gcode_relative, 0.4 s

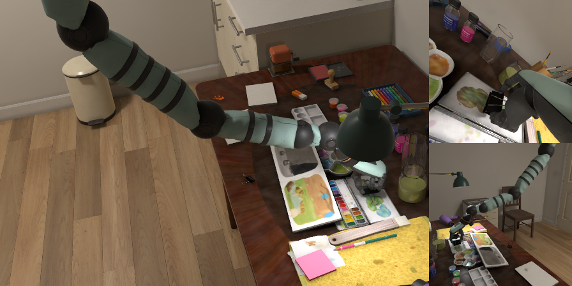R 658 -84 31, 0 -6 -100, 99 -12 1, 13, tips 18 24 123, 23 71 126, 5 35 82, -10 33 72, -28 40 50. Base. Camera 140 -1252 1130, 7 81 -58, 98 -18 -13

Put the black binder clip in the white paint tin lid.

G91 G1 X0.3 Y6.6 Z-12.3 A-2.3 B0.1 C0.0 S0.5
